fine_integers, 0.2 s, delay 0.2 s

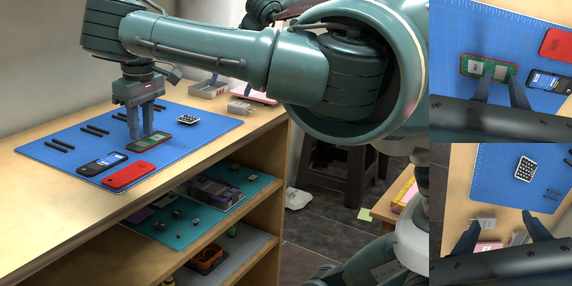R 469 -173 89, 39 -1 -92, 78 53 33, 76. L 529 85 41, 0 1 -100, 1 100 1, 30. Base. Camera -154 793 458, 52 -75 -41, -82 -57 1
46938,-17251,8917,13495,24281,2630,7572,52884,8462,4079,164,31373,113,3045,0,0,0

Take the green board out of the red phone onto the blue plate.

46915,-17261,8908,13490,24272,2647,7572,52888,8457,2525,20,31463,-36,3045,-18,1,-1
